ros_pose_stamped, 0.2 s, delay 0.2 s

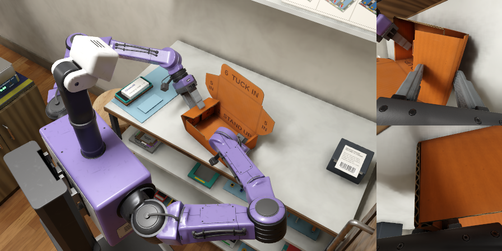R 543 -141 31, 61 2 -79, -3 100 0, 13. L 517 104 84, 5 -73 -68, -2 68 -73, 56. Base. Camera -122 -623 1131, 40 49 -77, 77 -63 0
right_pose: {position: {x: 0.5427, y: -0.1406, z: 0.0309}, orientation: {x: -0.015, y: 0.946, z: 0.007, w: 0.324}}
right_gripper: {position: 0.0131}
left_pose: {position: {x: 0.5169, y: 0.1041, z: 0.0838}, orientation: {x: -0.018, y: 0.917, z: -0.399, w: 0.022}}
left_gripper: {position: 0.0561}
base: {forward: 0.0000, left: 0.0000, turn_left: 0.000}

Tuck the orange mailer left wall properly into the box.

right_pose: {position: {x: 0.5431, y: -0.1406, z: 0.0301}, orientation: {x: -0.018, y: 0.945, z: 0.007, w: 0.327}}
right_gripper: {position: 0.0078}
left_pose: {position: {x: 0.5205, y: 0.0852, z: 0.0878}, orientation: {x: -0.020, y: 0.952, z: -0.295, w: 0.080}}
left_gripper: {position: 0.0560}
